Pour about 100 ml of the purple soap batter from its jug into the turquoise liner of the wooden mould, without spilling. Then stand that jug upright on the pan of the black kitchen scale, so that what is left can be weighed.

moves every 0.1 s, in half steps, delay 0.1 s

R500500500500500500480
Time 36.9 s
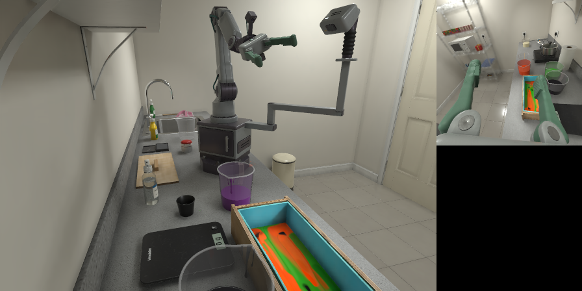C519 R539493421543514411416544467100

R499504498502500499500
R501512497507502497500
R501524493515504495500
R504534489523504493500
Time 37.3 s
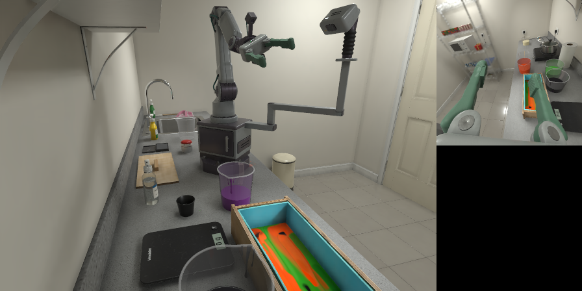C519 R539496420542518411417548471080

R503544488529506491500
R503552488532510489500
R502558490533512491500
R503556492533512491500
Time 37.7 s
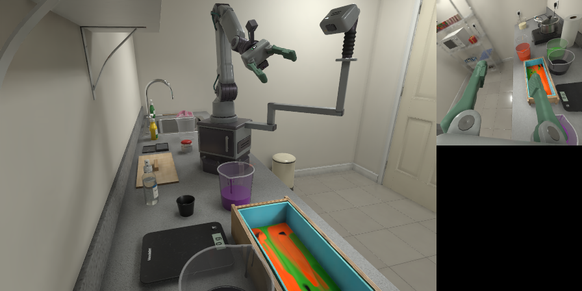C519 R539507418538536415419558489080

R501556493535512490500
R500556496533514491500
R497556499531516492500
R496556502532518493500
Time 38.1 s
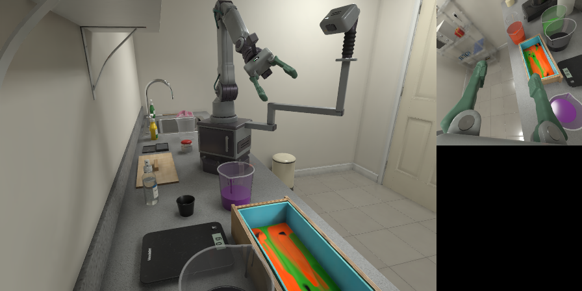C519 R539517416533552421423563509080

R496554502532518493500
R495552504532520493500
R495552507531520496500
R494552510531522496500
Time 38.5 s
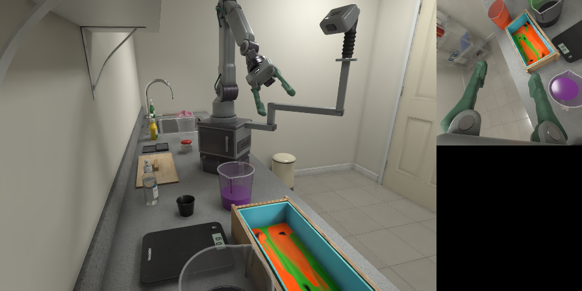C519 R538530417524570433430561538080

R492550511530524499500
R491550513529524500500
R489548514527526500500
R488546517526526503500
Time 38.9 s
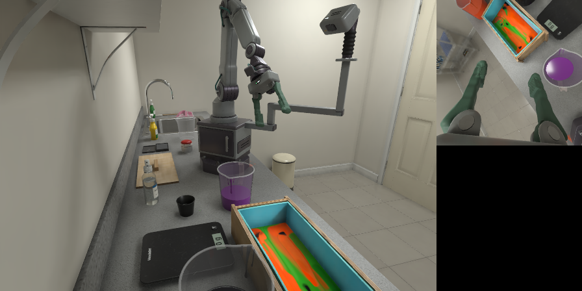C519 R536541420514583446440550562080

R489544519526526503500
R487542519524528504500
R485540520525528506500
R485538520523528507500
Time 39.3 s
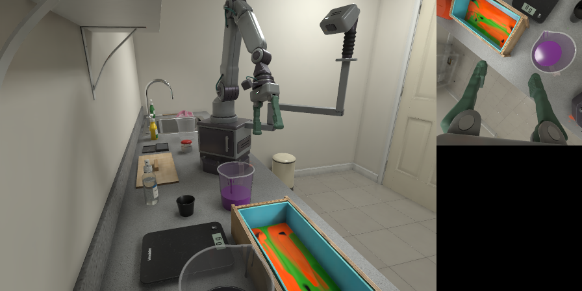C519 R534549424502591459451537579080

R484536523522530509500
R484534523520530510500
R483530524519530513500
R483528524518530514500
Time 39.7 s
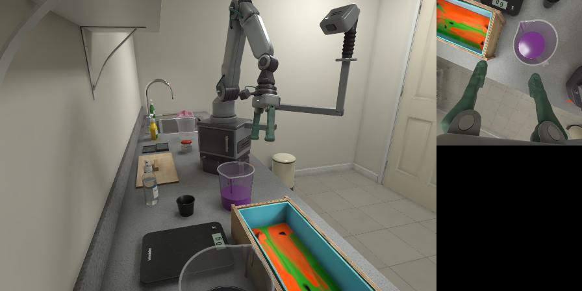C519 R530557429486596477471518594080

R482526527516530515500
R482524527514530515500
R482522527513530518500
R481518525514530520500
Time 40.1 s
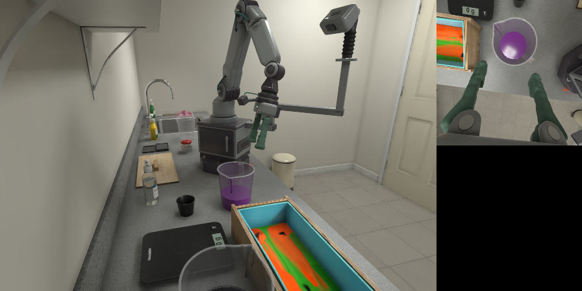C519 R526562434473596491489507599080

R481516525512528521500
R481514525509528523500
R482510527507528523500
R482508527507528523500
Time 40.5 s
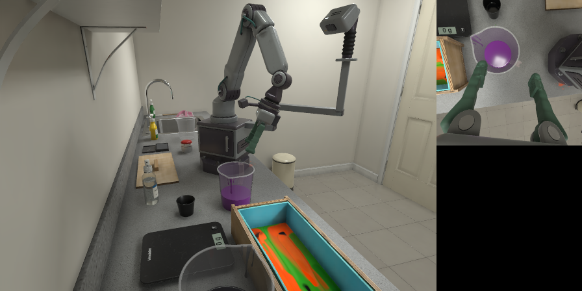C519 R522565439458590505510499599080

R483506524505526524500
R485504520505522524500
R489502514502516519500
R492502511502512513500
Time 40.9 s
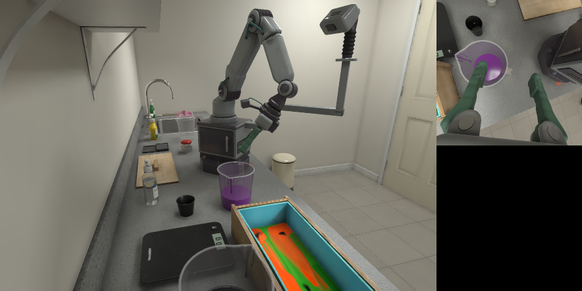C519 R518566444444581518529500596080

R496500506501506506500
R499500503501502502500
hold
hold
R498510501
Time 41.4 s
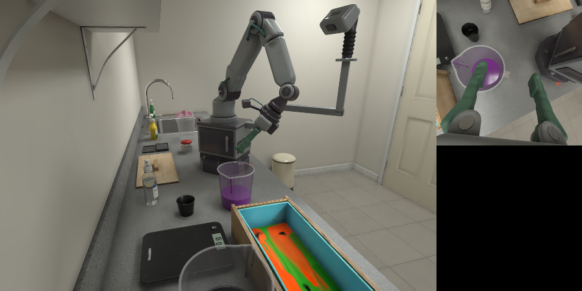C519 R518566445442579520532500595080

R496522502
R495538503
R493552503
R494558505
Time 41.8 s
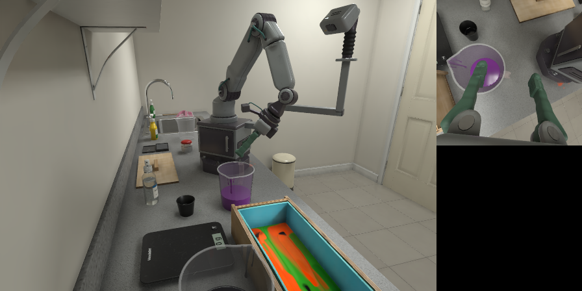C519 R517571445442579520532500595080

R494558505500500500500
R493552503
R495546503
R496532502
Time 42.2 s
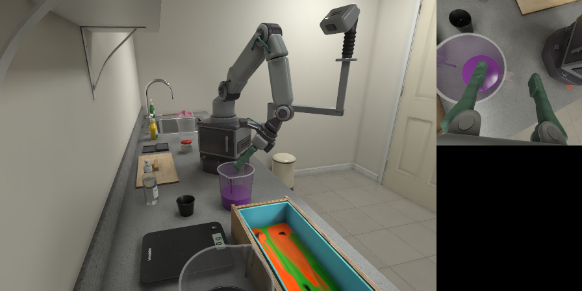C519 R515584446442579520532500595080

R498520501
hold
R499502498
hold
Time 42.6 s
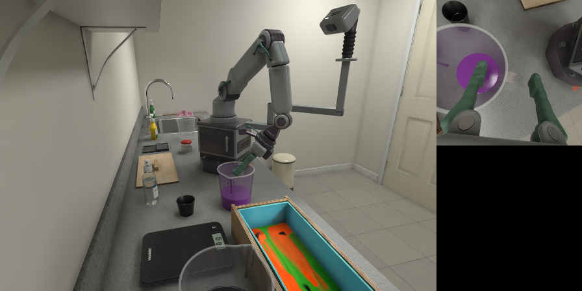C519 R515588447442579520532500595080

R500500500
R500500500500500500460
R500500500500500500460
R500500500500500500460
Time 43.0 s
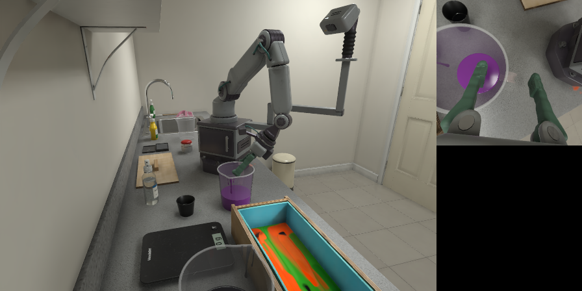C519 R515588446442579520532500595074

R500500500500500500460
R500500500500500500460
R500500500500500500470
R500498500
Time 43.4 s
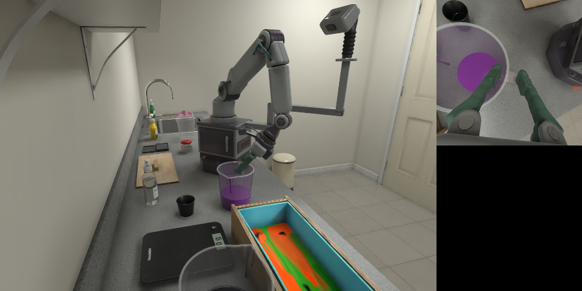C519 R515588446442579520532500595029

R500490500
R500480500
R501466497
R502454495
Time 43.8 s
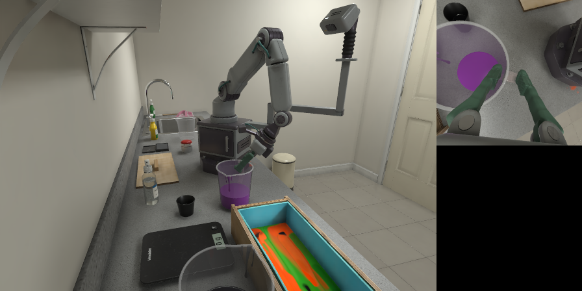C519 R515585446442579520532499595028

R500458496
R499470498
R500484500
R502494499
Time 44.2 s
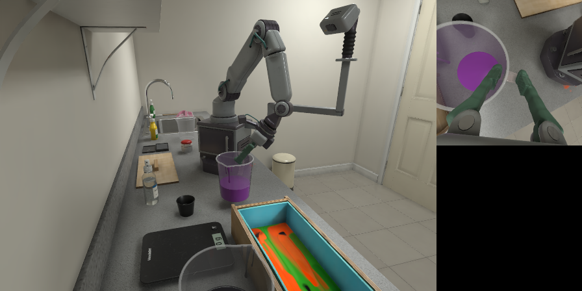C519 R515578446442579520532499595028

hold
hold
R497492495496498502500
R496484491496492502500
R492474484498486501500
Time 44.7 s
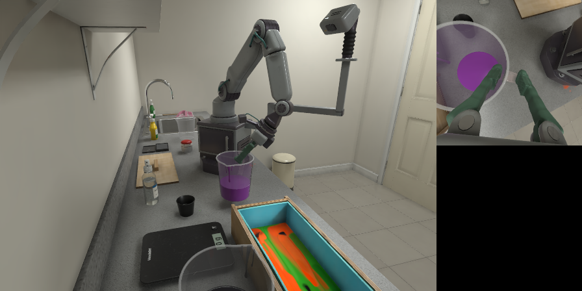C519 R515577445442579519531500595028

R489466477498480501500
R484458468498472501500
R482454462498466501500
R479454457498464501500
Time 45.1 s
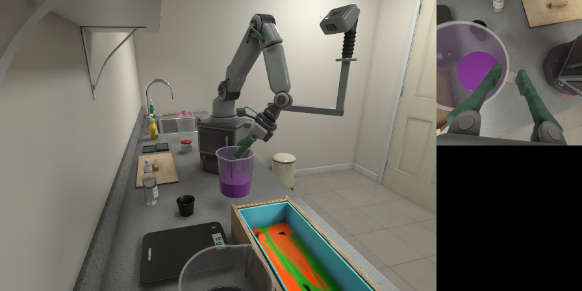C519 R512570440440579509514500599028

R478456455498462501500
R479460452500462500500
R480464450503462501500
R482468449505464502500
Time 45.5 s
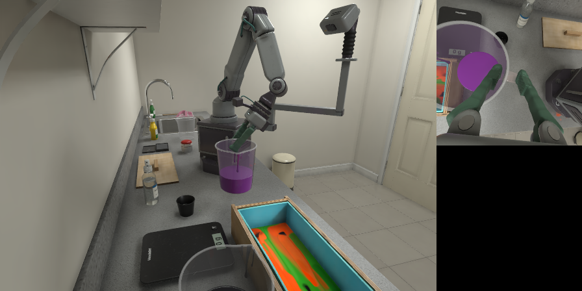C519 R507561430440580492486499599028

R484470448508466503500
R484472448513466505500
R487474449517468507500
R489476450518470509500
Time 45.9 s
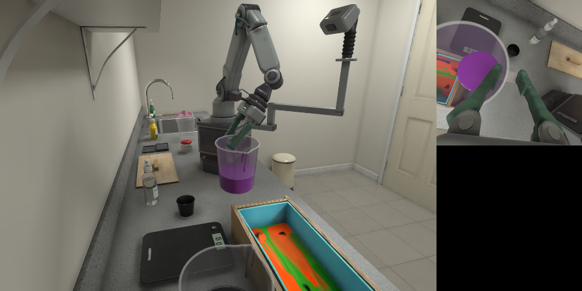C519 R504555419441579485461488591028

R494478450519470511500
R494480450519470511500
R496482449519472513500
R497484448520472515500
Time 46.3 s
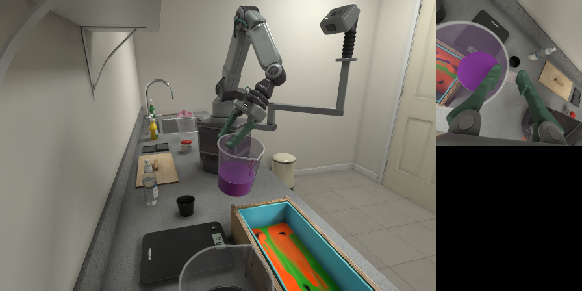C519 R502551408438577484445471578028

R500486449519472516500
R501488451517472516500
R503490450517472516500
R504492447515470517500
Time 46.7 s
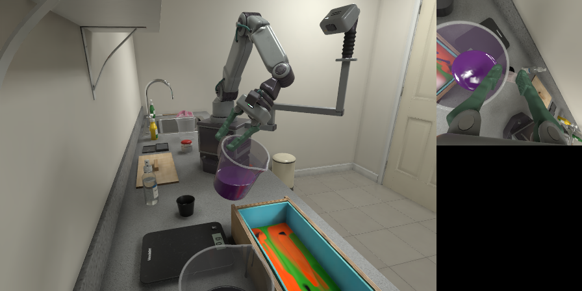C519 R502549397432571482435453560028

R505492446513470518500
R506494448512468516500
R504498449511468515500
R504500454509470514500
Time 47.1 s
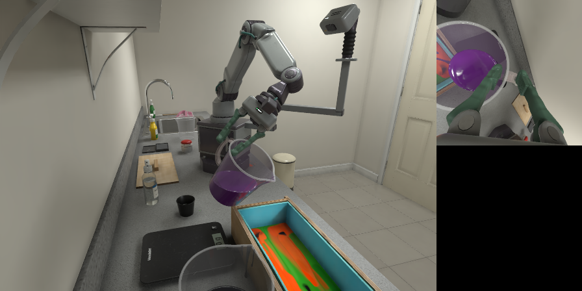C519 R503548386428564474431439539028

R508500461507476514500
R509498469508482516500
R509498478508486516500
R509500487507492514500
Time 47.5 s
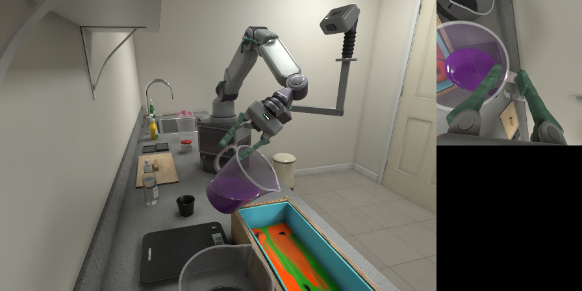C519 R504548378426558466433430525028

R510500493506496513500
R507498497504500509500
R505498497502500508500
hold
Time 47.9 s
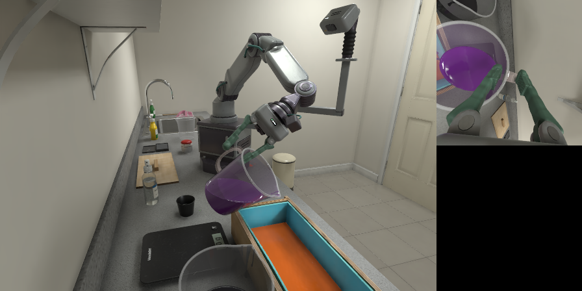C519 R506548376422552466440422519028

hold
R501498502502500499500
hold
R500498500
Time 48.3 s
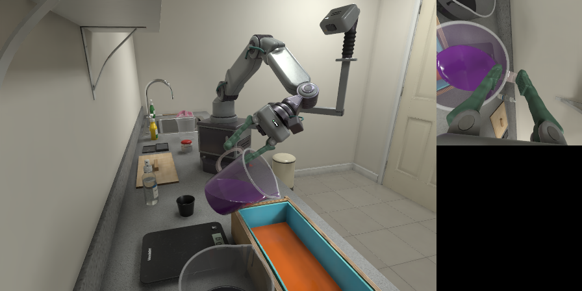C519 R506548376421551466441422518028

hold
hold
hold
hold
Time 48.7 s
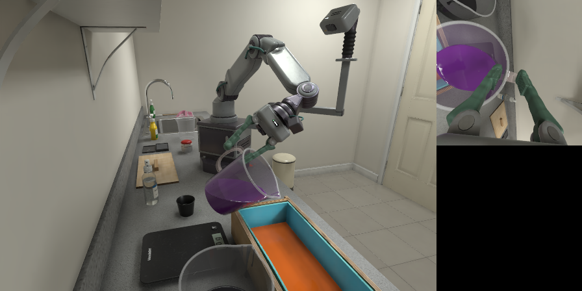C519 R506548376421552466441422518028

hold
hold
hold
hold
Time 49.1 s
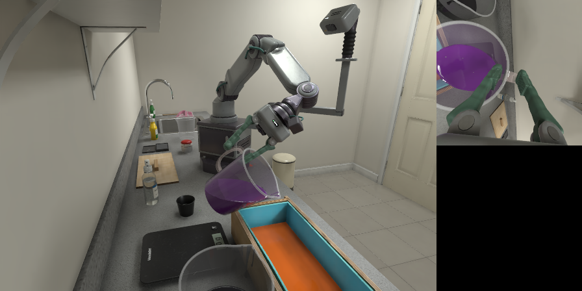C519 R506548376421552466441422518028

hold
hold
hold
R502498499501500502500
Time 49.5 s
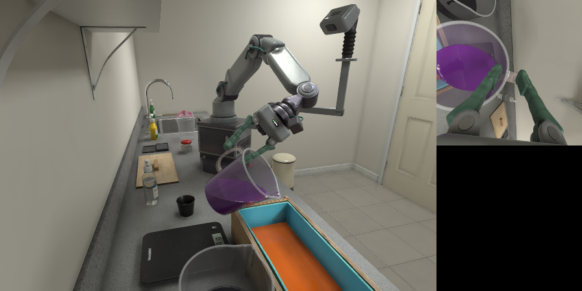C519 R506548376421552466441422518028

R502498499502500504500
R505500497503500507500
R507500497503500510500
R509500496504500513500
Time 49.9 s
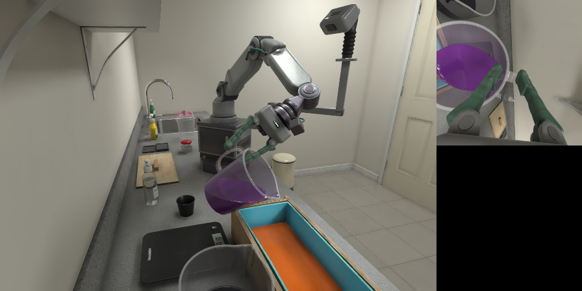C519 R507548376419549467444419517028

R511500495507500514500
R513500496507500514500
R513502496504500513500
R511504495504500513500
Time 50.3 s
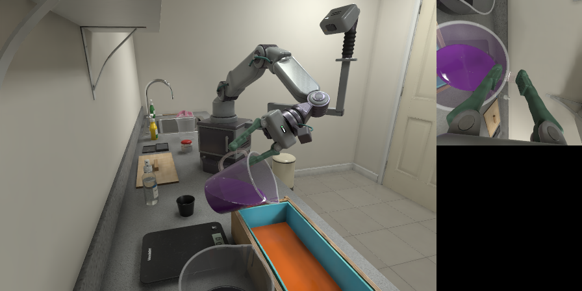C519 R509548375415542469452413513028

R511504495504500513500
R513504496506500513500
R512504497506500513500
R507502497503498510500
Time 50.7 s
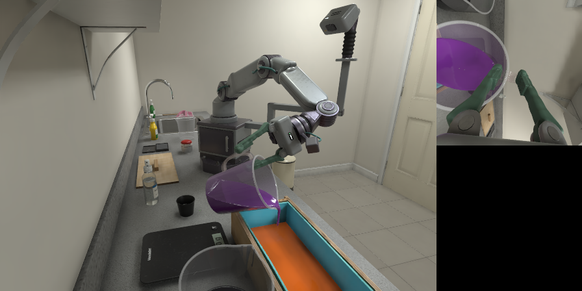C519 R512550374411535471461409510028

R504500498501498506500
hold
hold
hold
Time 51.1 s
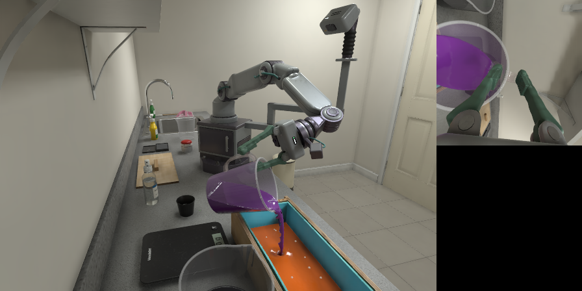C519 R513550373410532471464407509028

hold
hold
hold
hold
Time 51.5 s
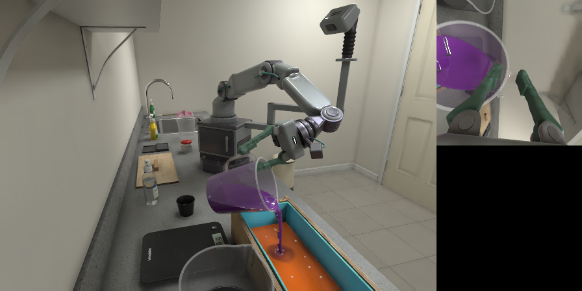C519 R512550373410532471464407509028

hold
hold
hold
R500498500500502500500
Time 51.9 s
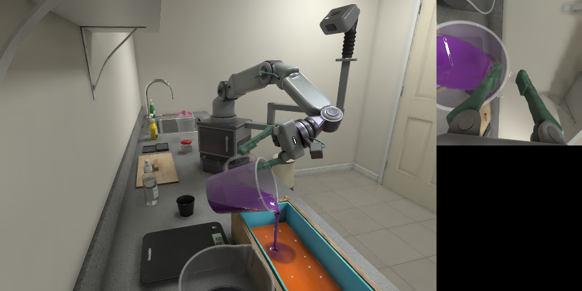C519 R512550373410532471464407509028

hold
R500498500500500500500
hold
R500498500
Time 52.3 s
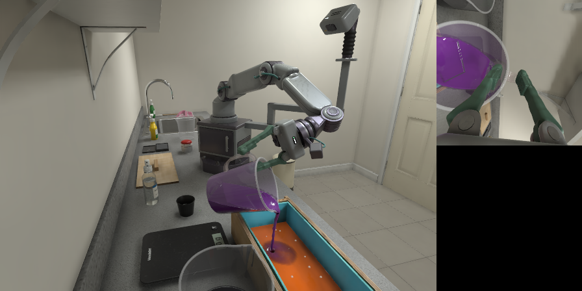C519 R512550373410532471464407509028

hold
hold
hold
hold
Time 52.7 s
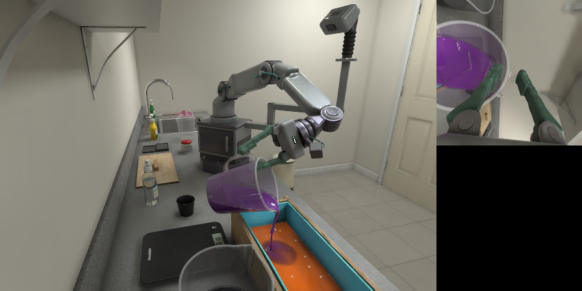C519 R512550373410532471464407509028

hold
hold
hold
hold
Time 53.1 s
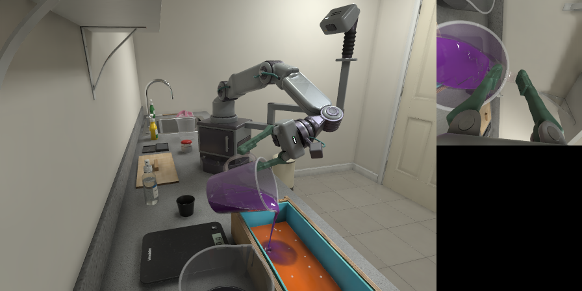C519 R512550373410532471464407509028

R498498501500500500500
R496496502498500496500
R493496503497500493500
R487494506495500485500
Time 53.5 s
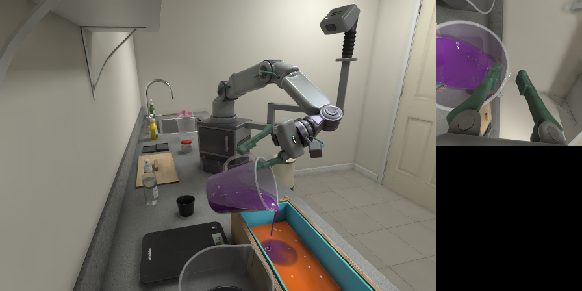C519 R512550373410533471463408510028

R479490508491500477500
R477490509490500474500
R476492509489502472500
R477494511488502470500
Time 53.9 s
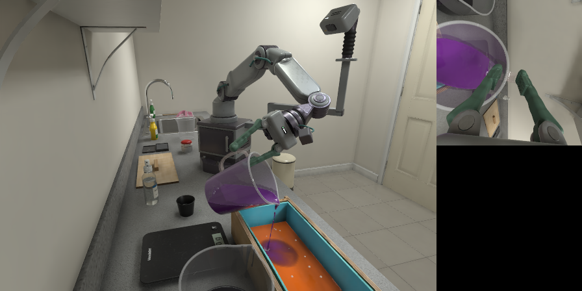C519 R508548375418547468447417516028

R480496509488500470500
R482498509488500470500
R484500508488502470500
R485504505488502470500
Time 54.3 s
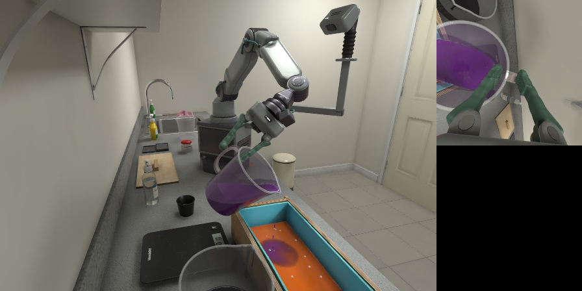C519 R503548377430561463429433523028

R487506504488500470500
R489508505489500472500
R491508504491500476500
R495506503493500481500
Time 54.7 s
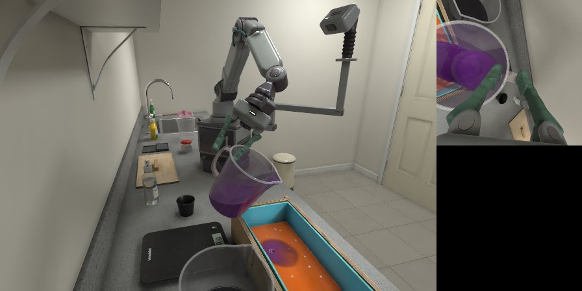C519 R501550378443571458418450528028

R498502501497500488500
R498502501497500495500
R500500500
hold
